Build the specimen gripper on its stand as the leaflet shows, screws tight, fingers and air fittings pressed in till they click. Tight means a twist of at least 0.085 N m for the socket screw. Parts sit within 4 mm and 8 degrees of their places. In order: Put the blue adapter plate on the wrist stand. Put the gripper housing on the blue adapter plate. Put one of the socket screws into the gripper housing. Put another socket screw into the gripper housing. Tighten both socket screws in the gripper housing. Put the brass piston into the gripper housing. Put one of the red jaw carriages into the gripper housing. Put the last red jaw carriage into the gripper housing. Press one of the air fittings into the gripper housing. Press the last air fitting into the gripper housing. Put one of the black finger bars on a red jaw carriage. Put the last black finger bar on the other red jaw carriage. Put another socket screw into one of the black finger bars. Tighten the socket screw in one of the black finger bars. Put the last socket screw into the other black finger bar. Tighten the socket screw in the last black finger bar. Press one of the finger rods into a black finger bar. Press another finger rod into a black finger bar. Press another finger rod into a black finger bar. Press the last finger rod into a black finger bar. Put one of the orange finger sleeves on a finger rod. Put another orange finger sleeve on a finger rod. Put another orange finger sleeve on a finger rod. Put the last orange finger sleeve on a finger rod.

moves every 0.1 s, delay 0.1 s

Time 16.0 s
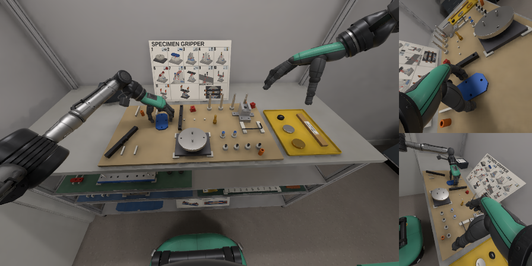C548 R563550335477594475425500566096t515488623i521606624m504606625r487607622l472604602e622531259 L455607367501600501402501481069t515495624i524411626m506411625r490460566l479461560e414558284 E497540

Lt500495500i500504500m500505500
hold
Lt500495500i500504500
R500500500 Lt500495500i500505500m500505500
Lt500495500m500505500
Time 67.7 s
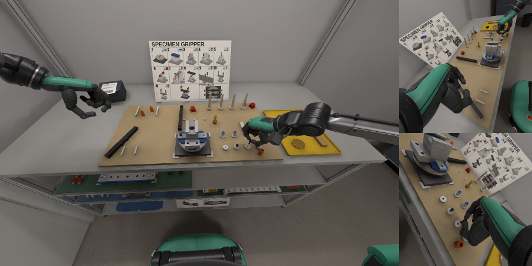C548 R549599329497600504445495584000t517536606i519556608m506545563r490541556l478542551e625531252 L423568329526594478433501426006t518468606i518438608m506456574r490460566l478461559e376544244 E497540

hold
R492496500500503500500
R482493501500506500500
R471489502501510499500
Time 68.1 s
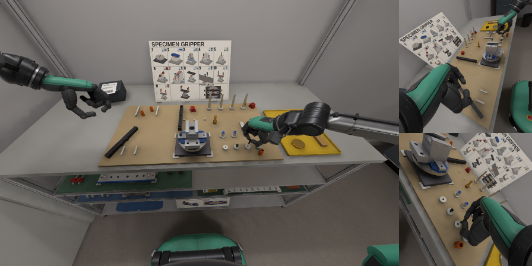C548 R547598329497600503447496584000t517536606i519556608m506545563r490543556l478542551e624530253 L423568329526594478433501426006t518468606i518438608m506456574r490460566l478461559e376544244 E497540

R461486503502514499500
R456483504502515500500
R454483504501515500500
R454483504501515499500
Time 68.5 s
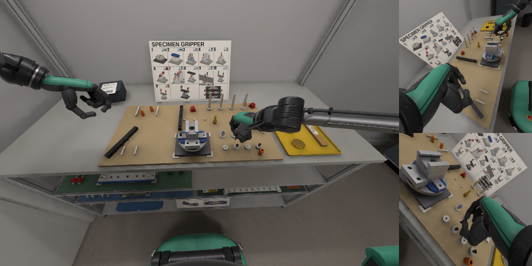C548 R533593330499600505463495593000t518536606i519556608m506545563r490543556l478542551e617527268 L423568329526594478433501426006t518468606i518438608m506456574r490460566l478461559e376544244 E497540

R455483504502515499500e456485544
R457484503502514500500e453485538
R460486503502513500500
R472494501501510499500
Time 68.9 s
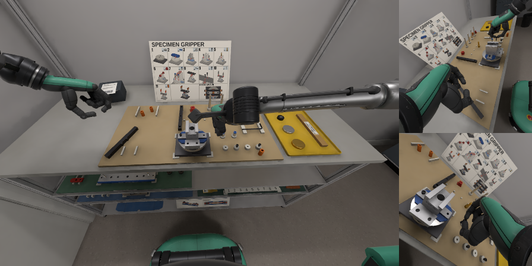C548 R514586332502600507484493598000t518536606i519556608m506545563r490543556l478542551e599521286 L423568329526594478433501426006t518468606i518438608m506456574r490460566l478461559e376544244 E497540

R484502500500505499500
R494504500500502500500
hold
hold
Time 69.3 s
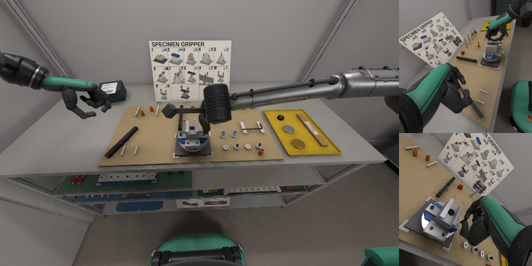C548 R505585332504600507494493600000t518536606i519556608m506545563r490543556l478542551e589521293 L423568329526594478433501426006t518468606i518438608m506456574r490460566l478461559e376544244 E497540

hold
hold
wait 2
R501499500
hold
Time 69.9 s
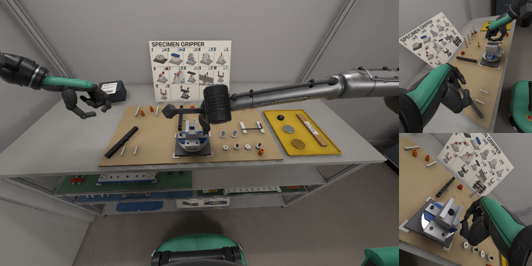C548 R506585332503600508494493600000t518536606i519556608m506545563r490543556l478542551e589521293 L423568329526594478433501426006t518468606i518438608m506456574r490460566l478461559e376544244 E497540

hold
R500500500
hold
R500503500
R500507500
R500509500
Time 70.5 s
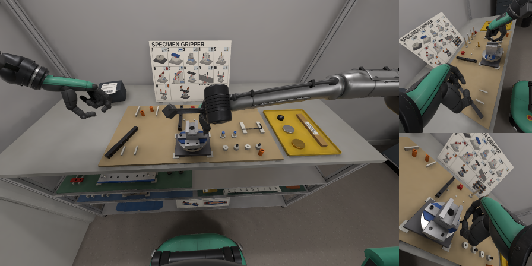C548 R506586332503600508494493600000t518536606i519556608m506545563r490543556l478542551e589521293 L423568329526594478433501426006t518468606i518438608m506456574r490460566l478461559e376544244 E497540

R500509500
R500507500
hold
hold
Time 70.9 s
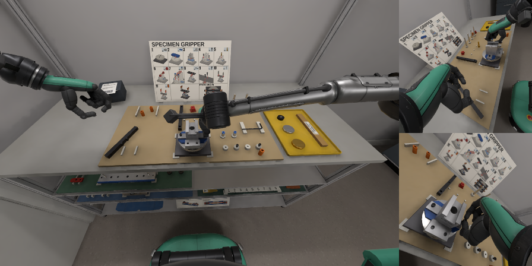C548 R506589332503600507494493600000t518536606i519556608m506545563r490543556l478542551e589523293 L423568329526594478433501426006t518468606i518438608m506456574r490460566l478461559e376544244 E497540

hold
R500501499
R500502500
R500503500
R500502500
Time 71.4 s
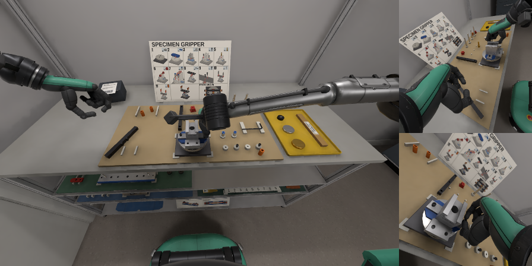C548 R506590332503600508494493600000t518536606i519556608m506545563r490543556l478542551e588524293 L423568329526594478433501426006t518468606i518438608m506456574r490460566l478461559e376544244 E497540

R500502499
hold
R500502500
R501503500
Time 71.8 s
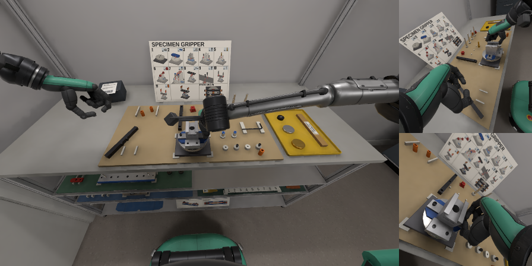C548 R506591332503600507494493600000t518536606i519556608m506545563r490543556l478542551e588524293 L423568329526594478433501426006t518468606i518438608m506456574r490460566l478461559e376544244 E497540

R501505500
R500505500
R500504500e498499501
R500504499e497498501
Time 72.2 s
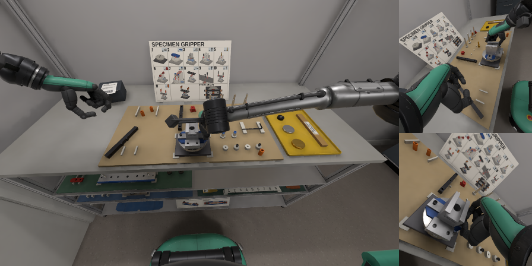C548 R506593332503600507494493600000t518536606i519556608m506545563r490543556l478542551e588525294 L423568329526594478433501426006t518468606i518438608m506456574r490460566l478461559e376544244 E497540

R500503499
hold
hold
R500500500
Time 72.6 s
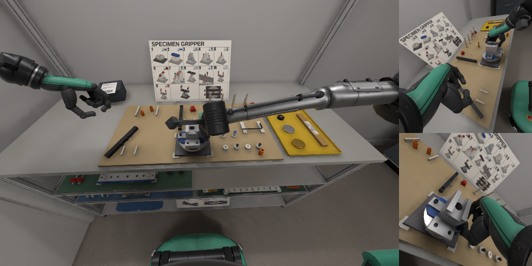C548 R506594332503600507494493600000t518536606i519556608m506545563r490543556l478542551e588524294 L423567328526594478433501426006t518468606i518438608m506456574r490460566l478461559e376544244 E497540

Rt502503499i501496498
Rt501502499i501498499
Rt499500500i499500500
Rt500499500i500501500
Rt500498500i500502500
Rt500497500i500503500
Rt500497500i499503500
Ri499504500m500499503r500498502l500499501
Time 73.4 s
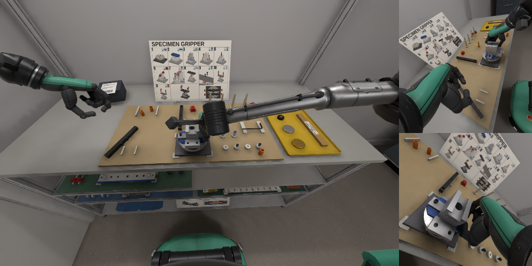C548 R506594332503600507494493600003t518533606i519559608m506545563r490543556l478542551e588525294 L423568328526594478433501426006t518468606i518438608m506456574r490460566l478461559e376544244 E497540

Rm500500506r500499504l500499503
Rm500500506r500497505l501497504
Rm500500506r500499506l501499505
Rm500500502
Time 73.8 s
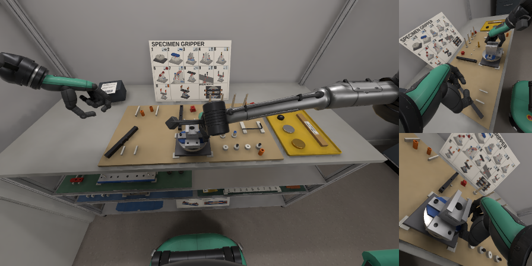C548 R506594332503600507494493600006t518532606i518562608m506545569r490540560l479539555e588525294 L423568328526594478433501426006t518468606i518438608m506456574r490460566l478461559e376544244 E497540

Rm500500502r500500504l500500503
Rm500500502
R500494500t500501500i500498499m500499503r500500502l500500502 L505501500500497500500t500499500i500502499
R500485500500499501500t500504499i501496498m500499500r500500499l500500499 L514505500500492499500t500496499i501504498m500500498r500500498l500500499
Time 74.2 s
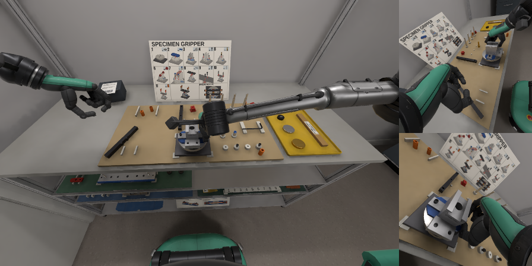C548 R506594332503600507494493600006t518532606i518562608m506544572r490540565l478539558e588525294 L423568329526594478434501425006t518468606i518438608m506456574r490460566l478461559e376544244 E497540

R500483499499493506500t500501500i500498499m500500501r500500501l500500501 L526510500499485499500t500499500i500501499m500501500r500501500l501500500
R501490500496484513500i500501500m500500501 L537514500499477498500i500500501m500500501r500500501
R503496500493478517500 L545516501499472498500t500501501m500500501r500500501l500500501
R504499500491476519500i500501501 L549517501499471497500
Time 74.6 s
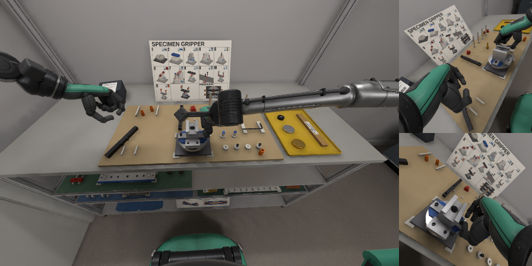C548 R505589332490599503479495598003t518533606i518561607m507544574r490540566l478539559e595524290 L436573329533593484456500410004t518467606i518439608m506457574r490460566l479461559e375543241 E497540

R503499502490476518500e527505478 L549516501500471497500
R501499502489478517500 L546516501500472497500
R499500503490481515500 L545516501500472497500
R500505503493487511500 L547517501501471497500
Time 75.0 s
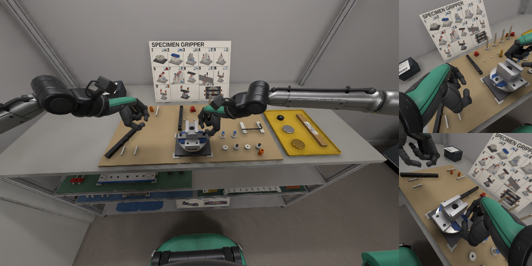C548 R505588332468593481448500585004t518533606i518561608m507544574r490540566l478539560e606527281 L457580331540592498496500400004t518467607i518439608m506457574r490460566l478461560e377547245 E497540

R501507502496493506500 L549516501501471497500e532535541
R501505501499497503500 L549516501501471498500e542537545
R500501500500499501500 L542515501502475498500e544532539
L527514500502483499500
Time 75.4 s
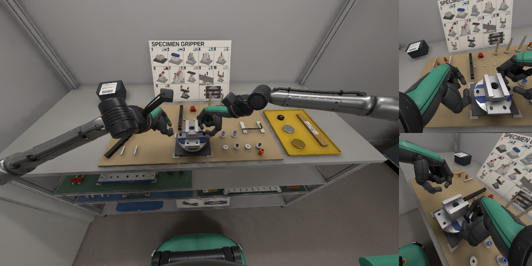C548 R504590332463589473440499580004t518533606i518561608m507544574r490540566l478539560e607531281 L477587331541590516537500407004t518467607i518439608m506457574r490460566l478461560e390562261 E497540

L513513500500491500500
hold
L501502499
hold
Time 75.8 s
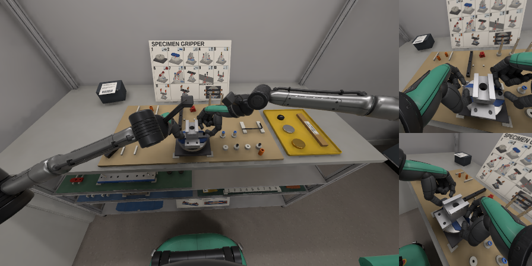C548 R504590332463589473440499580004t518533606i518561608m507544574r490540566l478539560e607531281 L482591332539589522548500412004t518467607i518439608m506457574r490460566l478461560e399568267 E497540

hold
L500500500
hold
R500502499 L499503499
R501506499 L499507497500500499500
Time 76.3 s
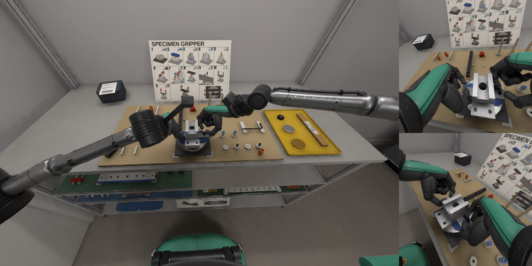C548 R504590332463589473440499580004t518533606i518561608m507544574r490540566l478539560e607531281 L482591332539590522548500412004t518467607i518439608m506457574r490460566l478461560e399568267 E497540

R501508499 L500507498
R501506499 L500506499
R500504499 L500505500
R500503500t500501500i500498500 L499503500t500498500i500502500
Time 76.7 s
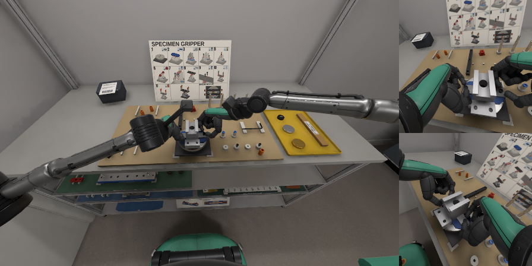C548 R505593332463589473440499580004t518533606i518561608m507544574r490540566l478539560e607532281 L482594331540589522548500412004t518467607i518439608m506457574r490460566l478461560e398569266 E497540

Rt500505500i500495500 L499501501t500495500i501506500
R499500501i501495500 L499500501
Ri501495500 Li501506500
R499500500500501500500t500498500i500499499 L500499500500501500500t500500499i500503498
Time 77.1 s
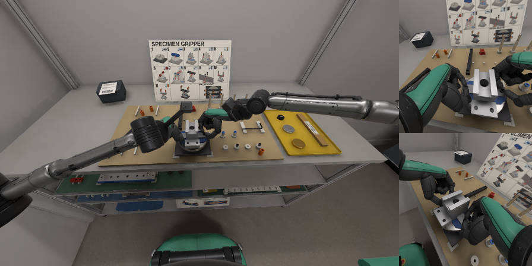C548 R505593332463589473440499580000t518537606i518558608m507544574r490540566l478539560e607533281 L482595331540589522548500412000t518464607i519443609m506457574r490460566l478461560e398569265 E497540

Rt500501498i500496497r500500499l501500499 Lt500499498i500504497m500500499r500500499l501500499
Rm500500499r500500498 Lt501497497i501505496m500500498r500500498l501499498
Rt501503499i501496499m500500498l501500498 L500500500t501496498m500500498
Rt501503499 Lt501495498i501505498m500500498r500499498l500500498
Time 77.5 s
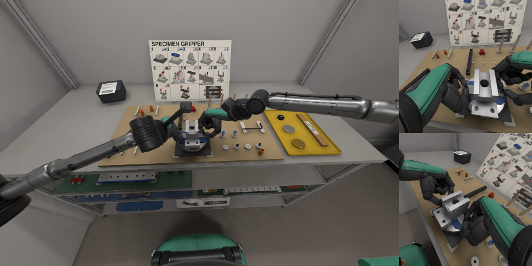C548 R504593332463589474441499580000t517536605i519556607m507544573r490540565l479539559e607532281 L482595332540589521547500412000t518464606i519444608m506457573r490460565l479461558e398569265 E497540

Rm500500498r500501499 Li501506497m500500498r500499498
Rt501504498 Lt501494497i501507497m500500498l500500499
R500500499500501500500t501505498i501495498r500501499l500501499 L501500500500501500500t501493496i501507496l500499499
R501501499500510500500t501506497i501494497m500500499r500500499 L501500500500510500500
R501501498500520500500t501507497e505499495 L501500501500521500500t501491496i502508496m500500499r500500499l500500499
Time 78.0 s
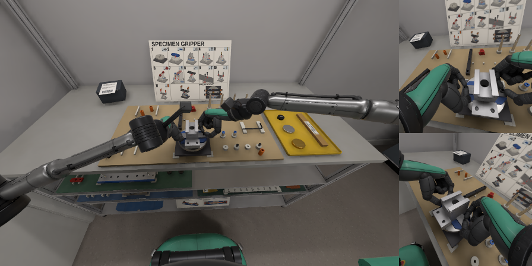C548 R505593332462589474443499582000t518536606i519556608m507544571r490541563l479540557e607532281 L482595332540589520545500411000t518464606i519445608m507457570r490459563l479460556e398569265 E497540

R501501497500526500500i501493497m500500499r500500499l500500499e505510494 L501500501500527500500
R500502497500532500500e503525495 L501501501500532500500t501490495i502510495m500500499r500500499
R501502497500540500500t502508496i501491495m500500499r500500499 L501501501500539500500
R500501497500544500500 L502501501500543500500t502490495i500512493m500500499r500500499l501500499e490480501
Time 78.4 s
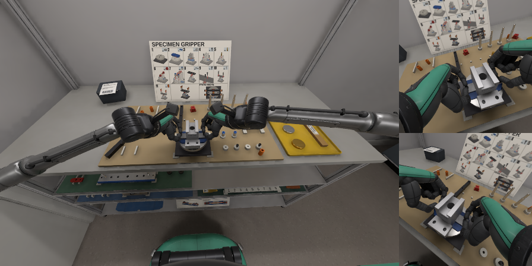C548 R505594332456589492481500598000t517536605i520556608m507544570r490541562l479540556e609536279 L482595332545589501503500400000t517463606i521444609m507456569r490459562l478460556e390563261 E497540

R499501498501544500500 L502501501500543500500
R499500498501537500500t502510495i502490494m500500499r500501499l500500499 L502500501501535500500t504490495i499513492
R500500499501521500500 L503500500501520499500t504489495i496512491m500500499r500499499
R499500500t501507497i500493496r500500499 L502502498t502493496i497511491r500500499
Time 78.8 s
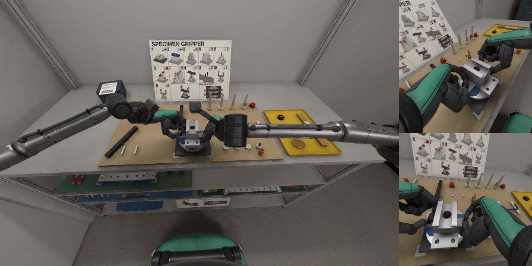C548 R505594332458589517537499593000t517536606i520556608m507544569r490541561l479540555e601544285 L482594332540589478451501413000t516463606i521445610m507456568r490459561l479460555e389557263 E497540

R499500499500501500500t500501500i499498499r500499501l500500501 Lt500498499i505502499m500500501r500501500
R499500498t500499500i499501500m500500501 L500502497499501501500t500500499i505500500m500500501r500500501
Rt501498500i500502500 Lt499502500i503498500e499497501
R499500498500501500500t500497500i499503500 L503501495i502498500
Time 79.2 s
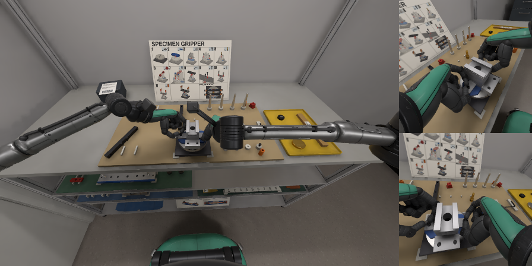C548 R505594332459589519539499592000t517536606i519556608m507544569r490541562l478540556e599545286 L482595332540589477448501414000t517463605i525444610m507456569r491459561l479460555e390557263 E497540

Rt500497500i499503500 Lt500504501i502497500
R501499500500493500500t500499500 L504501495500495502500i499494499m500500502r500500502l500500502e500505497
R502500501500476500500 L504501494500478502500i496494499m500500503e500518488
R502500501499461500500i500502500m500500501 L504501494500463502500i496494499e504529483
